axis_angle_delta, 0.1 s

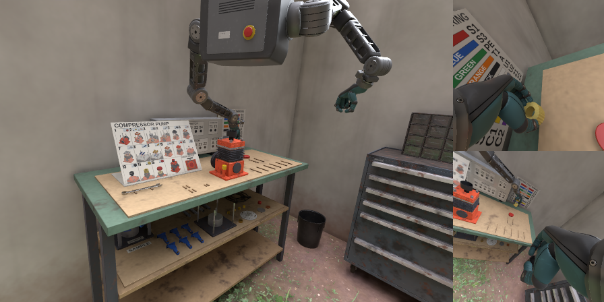R 295 -379 382, 0 1 -100, 65 76 0, 7, tips 17 31 106, 18 62 107, 7 44 74, -10 40 66. L 585 328 101, 0 0 -100, -97 -25 0, 37, tips 15 -20 124, 24 -72 125, 6 -72 125, -10 -42 56. Base. Camera -855 -462 425, 83 50 -24, 53 -85 6

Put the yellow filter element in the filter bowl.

right position: 0.0 0.0 0.0; gripper: 0.6; thumb: 0.0 0.0 0.0; index: 0.0 0.0 0.0; middle: 0.0 0.0 -0.1; ring: 0.0 0.0 0.0
left position: 0.0 0.0 0.0; gripper: 2.3; thumb: 0.1 -0.8 -0.2; index: -0.1 0.4 -0.1; middle: 0.0 0.4 -0.1; ring: 0.0 0.0 0.0
base: -0.5 0.1 -1.3
